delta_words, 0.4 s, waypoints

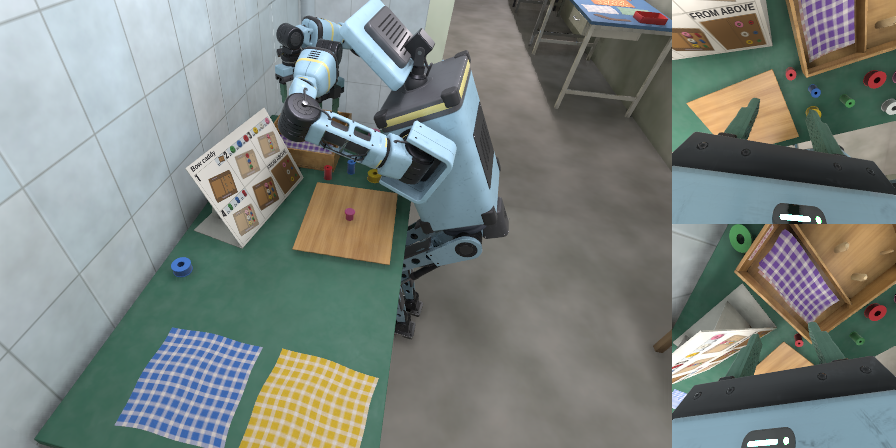R -138 633 1351, 0 100 -2, 70 1 71, 66. L -11 634 1221, -1 100 0, 69 1 72, 66. Base. Camera 912, 2 68 73, 100 -3 0

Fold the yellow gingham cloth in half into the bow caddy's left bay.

R right 0 L right 0 B490546521
